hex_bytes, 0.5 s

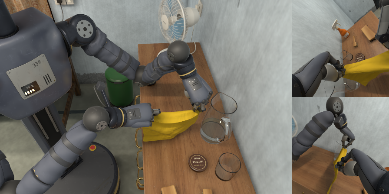R 3 625 494, 23 84 49, 95 -31 8, 0, tips 11 47 124, 24 47 125, 7 67 124, -10 42 60, -21 40 54. L 184 622 518, 23 97 11, -44 0 90, 0, tips 15 -38 125, 23 -45 124, 7 -49 126, -10 -43 56, -22 -42 51. Camera 859, 0 74 68, 100 0 0

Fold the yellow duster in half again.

7FF800800800800800FFF8008008008008008008008008008008008008008008008007FF800800800800FFF800800800800800800800800800800800800800800800
